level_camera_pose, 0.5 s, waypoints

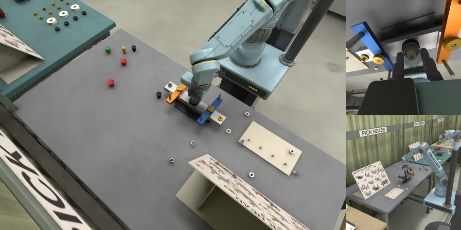R 103 679 469, 0 100 0, -74 0 67, 33. Base. Camera 775, 1 86 50, 100 -1 0
R526670367500600500426500567033 B500500500

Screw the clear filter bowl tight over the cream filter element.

R522670366500600501528499596000
